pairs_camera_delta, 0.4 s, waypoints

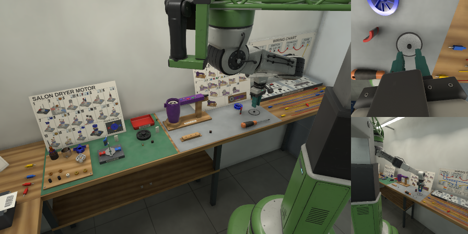R 506 -80 1423, 3 83 55, 79 -36 50, 26. Base. Camera 793, -3 -83 -55

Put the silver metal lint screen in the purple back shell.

position x=+1 y=+37 z=+25 rotation rx=+0.0 ry=-0.1 rz=-0.1
